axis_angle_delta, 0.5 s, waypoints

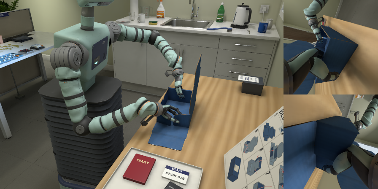R 550 -127 44, 84 -1 -54, 7 99 9, 23, tips 13 19 104, 17 55 107, 3 56 105. L 546 112 42, 45 -6 -89, 2 100 -6, 32, tips 11 -17 104, 17 -62 105, 3 -62 105. Base. Camera 615 -1030 658, -23 85 -48, 97 26 -1

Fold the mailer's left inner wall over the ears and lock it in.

right position: 0.0 0.0 -0.3; rotation: 0.23 -0.97 0.05 0.5; gripper: 3.3; thumb: 0.0 -0.3 0.0; index: 0.1 0.7 -0.1; middle: 0.0 0.6 0.1
left position: -2.5 0.3 5.2; rotation: -0.49 -0.77 0.40 0.4; gripper: 4.2; thumb: 0.2 0.5 0.0; index: 0.0 -0.5 0.0; middle: 0.0 -0.5 0.0
base: 0.0 0.0 0.0
